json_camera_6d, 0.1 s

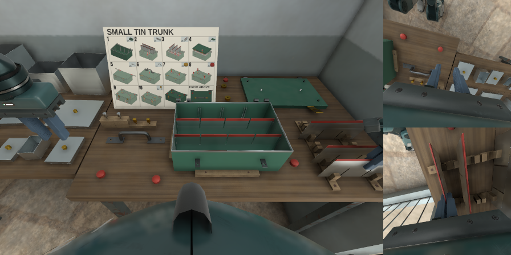R 474 97 459, 1 67 74, 0 -74 67, 1. L -307 14 384, 0 67 74, -100 0 0, 30. Base. Head 0 48. Camera 1285, 0 -67 -74
{"right": {"position": [0.474, 0.097, 0.459], "rotation": [-1.000, 0.003, 0.007, 0.002, -0.739, 0.673], "gripper": 0.001}, "left": {"position": [-0.307, 0.014, 0.384], "rotation": [0.002, 0.745, -0.667, -1.000, 0.002, -0.001], "gripper": 0.030}, "base": [0.000, 0.000, 0.000], "head": [0.000, 0.840]}

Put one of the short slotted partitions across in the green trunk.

{"right": {"position": [0.474, 0.094, 0.457], "rotation": [-1.000, 0.002, 0.007, 0.003, -0.741, 0.671], "gripper": 0.000}, "left": {"position": [-0.307, 0.014, 0.384], "rotation": [0.002, 0.745, -0.668, -1.000, 0.001, -0.001], "gripper": 0.030}, "base": [0.000, 0.000, 0.000], "head": [0.001, 0.839]}
